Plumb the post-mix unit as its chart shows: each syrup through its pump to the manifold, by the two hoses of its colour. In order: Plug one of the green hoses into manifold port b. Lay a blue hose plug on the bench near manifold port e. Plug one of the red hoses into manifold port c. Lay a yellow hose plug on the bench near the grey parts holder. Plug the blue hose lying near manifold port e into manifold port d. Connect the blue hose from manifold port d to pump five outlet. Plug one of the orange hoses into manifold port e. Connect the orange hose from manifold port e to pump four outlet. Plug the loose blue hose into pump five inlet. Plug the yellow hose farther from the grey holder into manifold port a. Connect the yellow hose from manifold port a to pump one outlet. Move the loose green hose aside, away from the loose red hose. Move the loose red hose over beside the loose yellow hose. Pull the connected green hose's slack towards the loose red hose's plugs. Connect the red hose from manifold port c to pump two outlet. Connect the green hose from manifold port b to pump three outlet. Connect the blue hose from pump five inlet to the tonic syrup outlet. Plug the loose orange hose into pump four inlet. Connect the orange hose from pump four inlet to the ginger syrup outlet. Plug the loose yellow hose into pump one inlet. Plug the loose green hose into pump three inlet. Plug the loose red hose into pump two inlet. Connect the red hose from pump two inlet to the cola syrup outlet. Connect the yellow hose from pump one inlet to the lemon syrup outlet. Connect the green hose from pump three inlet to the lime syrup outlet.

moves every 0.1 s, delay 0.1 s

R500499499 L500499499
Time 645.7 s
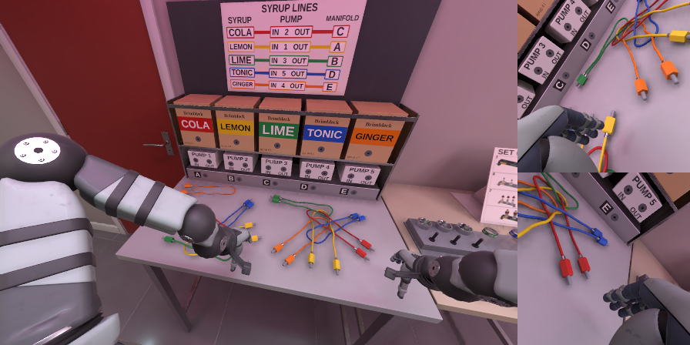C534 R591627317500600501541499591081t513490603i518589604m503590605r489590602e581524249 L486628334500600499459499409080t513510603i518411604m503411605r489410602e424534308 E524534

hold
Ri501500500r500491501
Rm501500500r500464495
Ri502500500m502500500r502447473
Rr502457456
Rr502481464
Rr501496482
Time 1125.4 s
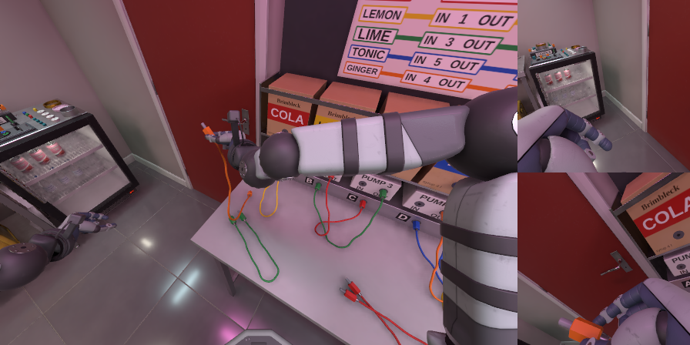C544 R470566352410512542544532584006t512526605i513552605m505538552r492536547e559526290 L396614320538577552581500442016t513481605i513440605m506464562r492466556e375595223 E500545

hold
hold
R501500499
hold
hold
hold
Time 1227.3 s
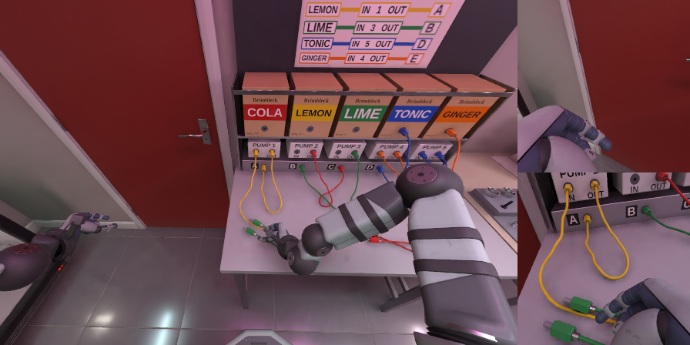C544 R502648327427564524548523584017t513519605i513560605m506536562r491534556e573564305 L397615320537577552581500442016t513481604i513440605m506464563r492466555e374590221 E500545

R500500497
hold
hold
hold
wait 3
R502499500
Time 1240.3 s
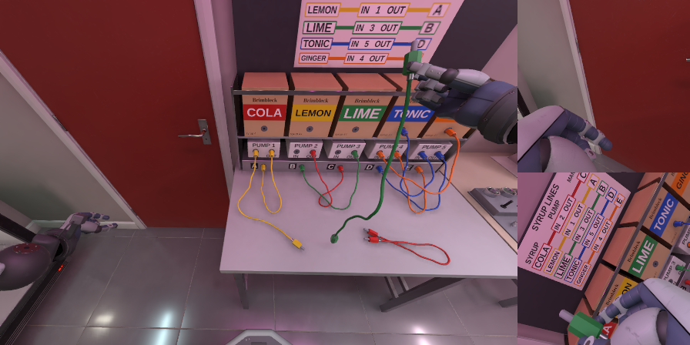C544 R557522329427481566553544572006t515526605i513552606m506537553r491536547e621553246 L396615320537577552581500442016t513481604i513440605m506464563r492466555e373590222 E500545

Rt500508498
Rt500509498r500500501
hold
Rt501508498m499500501
Ri501491498
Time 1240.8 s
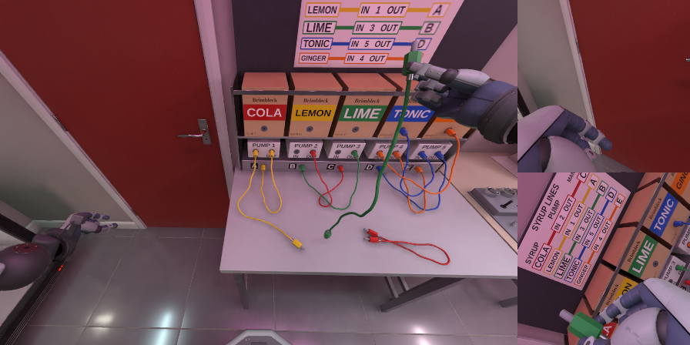C544 R557522329427481566553544572006t514526605i513552606m506537553r491536547e621553246 L396615320537577552581500442016t513481604i513440605m506464563r492466555e373590222 E500545

Rt501507498i501492498
Rt500506498m500500501r500499501
Rt500505499i501493498m500500502r500499502
Rm500500503r500499502
hold
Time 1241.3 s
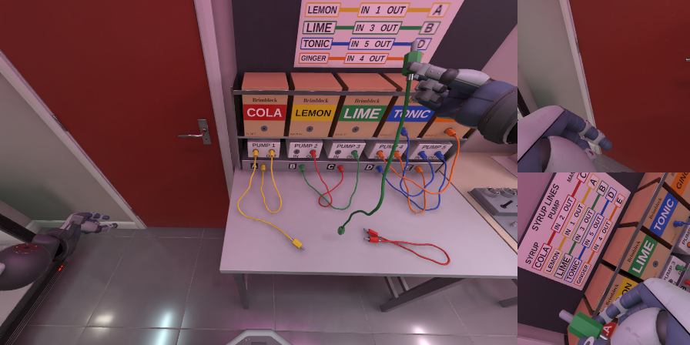C544 R557522329427481566553544572007t514526605i513552606m505537554r491535548e621553246 L396615320537577552581500442016t513481604i513440605m506464563r492466555e373590222 E500545

Rr500500501
hold
hold
R513499501501503498500
R527498505502507496500
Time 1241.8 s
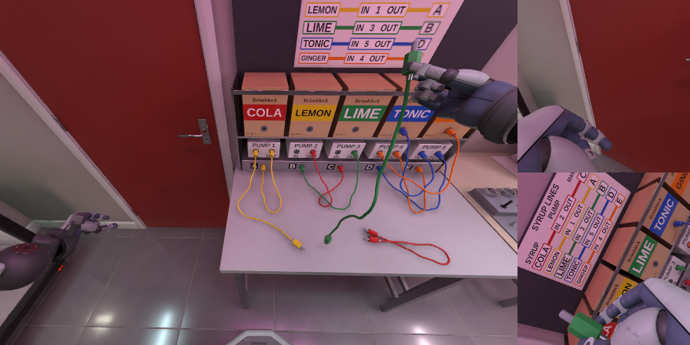C544 R557522329427481566553544572007t514525605i513552606m505537556r491535550e621553246 L396615320537577552581500442016t513481604i513440605m506464563r492466555e373590222 E500545

R539497507503510494500
R545497509503511493500
R548497510503511492500
R548497510503512491500
R547497510502512491500
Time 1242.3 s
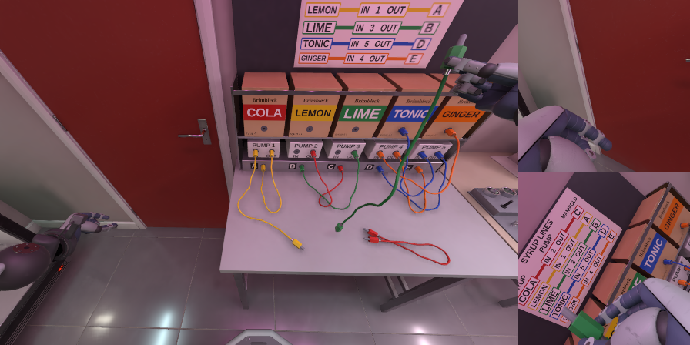C544 R578521334437486576570534563007t514525605i513552606m505537556r491535550e623558243 L396615320537577552581500442016t513481604i513440605m506464563r492466555e373590222 E500545

R547497510502512492500
R547497510501512492500
R547497510501513491500
R546497510501513491500
R546497510500513492500
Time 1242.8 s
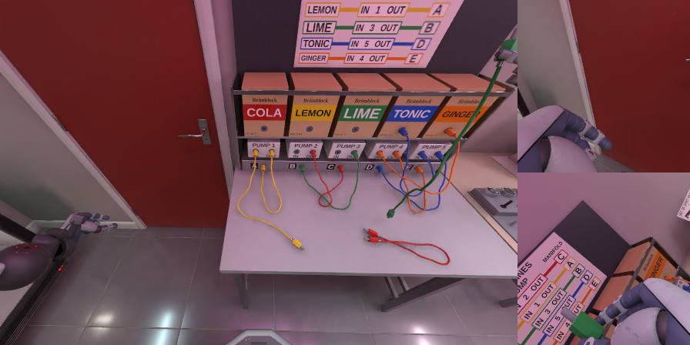C544 R604520341454493589587519546007t514525605i513552606m505537556r491535550e623562242 L396615320537577552581500442016t513481604i513440605m506464563r492466555e373590222 E500545

R544502511498513492500
R538511511496513492500
R519525509493509495500
R498537507490505500500
R484542504490502503500
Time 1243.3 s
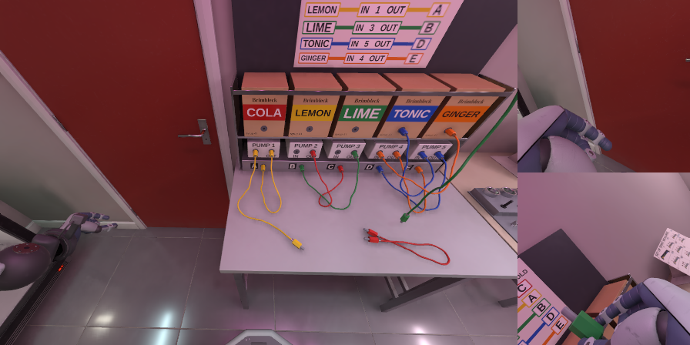C544 R625526347474504597596509525007t514525605i513552606m505537556r491535550e623562244 L396614320537577552581500442016t513481604i513440605m506464563r492466555e373590222 E500545

R476541502490499504500
R474541502490498504500
R475541502490498504500
R476542502490498505500
R476542502490497505500
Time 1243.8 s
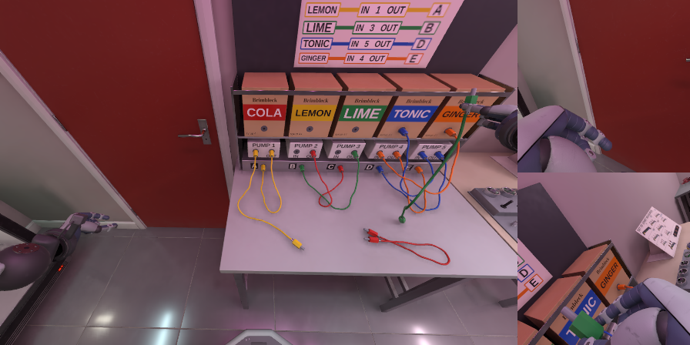C544 R614549350473520594595520523007t514525605i513552606m505537556r491535550e623563245 L396615320537577552581500442016t513481604i513440605m506464563r492466555e373590222 E500545

R476541503490497504500
R475541503490497504500
R475541506490498505500e496496516
R477540510490499505500
R477540514489500505500
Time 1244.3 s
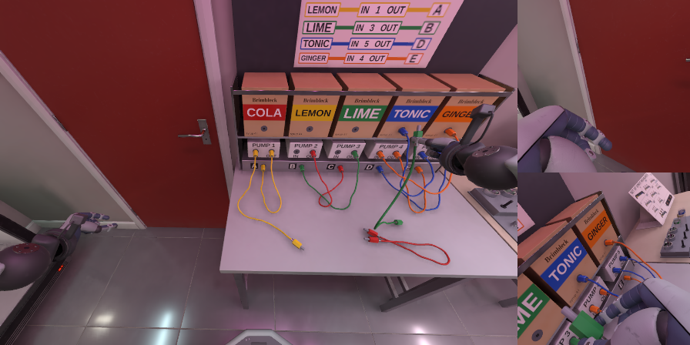C544 R601573352466534588592532523007t514525605i513552606m505537556r491535550e622561251 L396615320537577552581500442016t513481604i513440605m506464563r492466555e373590222 E500545

R478538517489501505500
R479537521489501505500
R480536523489502505500
R481536524489502505500
R483536525490502505500
